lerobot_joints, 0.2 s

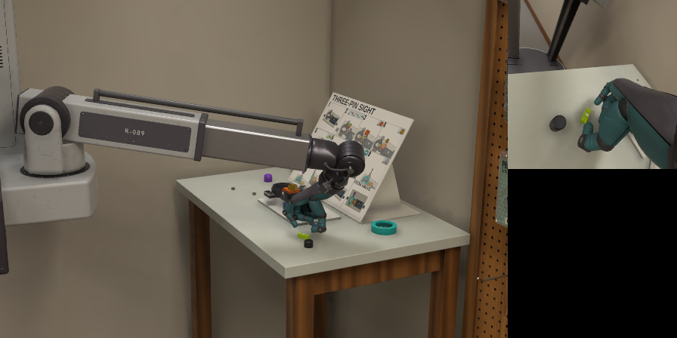R joints 19 81 225 22 -112 -142, 630 -144 19, -1 0 -100, -59 81 1, 20, tips 17 21 105, 17 75 105, 6 36 87, -8 31 78, -18 33 70. Torso joints 704. Base. Camera -84 -1946 733, 30 91 -28, 95 -31 0
{"j1.pos": 18.9, "j2.pos": 81.3, "j3.pos": 225.4, "j4.pos": 21.8, "j5.pos": -112.0, "j6.pos": -142.1, "grip.pos": 22, "thumb_x.pos": 16.8, "thumb_y.pos": 20.8, "thumb_z.pos": 105.2, "index_x.pos": 17.2, "index_y.pos": 75.2, "index_z.pos": 105.3, "middle_x.pos": 6.1, "middle_y.pos": 36.5, "middle_z.pos": 86.9, "ring_x.pos": -8.4, "ring_y.pos": 31.2, "ring_z.pos": 77.9, "little_x.pos": -18.2, "little_y.pos": 32.6, "little_z.pos": 69.9, "t1.pos": 704.3, "forward.pos": 0.0, "left.pos": 0.0, "turn_left.pos": 0.0}

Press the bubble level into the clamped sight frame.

{"j1.pos": 18.9, "j2.pos": 81.1, "j3.pos": 225.2, "j4.pos": 21.7, "j5.pos": -111.8, "j6.pos": -142.2, "grip.pos": 22, "thumb_x.pos": 16.7, "thumb_y.pos": 20.7, "thumb_z.pos": 105.3, "index_x.pos": 17.1, "index_y.pos": 75.2, "index_z.pos": 105.2, "middle_x.pos": 5.8, "middle_y.pos": 35.8, "middle_z.pos": 86.2, "ring_x.pos": -8.4, "ring_y.pos": 30.9, "ring_z.pos": 77.0, "little_x.pos": -17.9, "little_y.pos": 32.9, "little_z.pos": 70.5, "t1.pos": 704.3, "forward.pos": 0.0, "left.pos": 0.0, "turn_left.pos": 0.0}
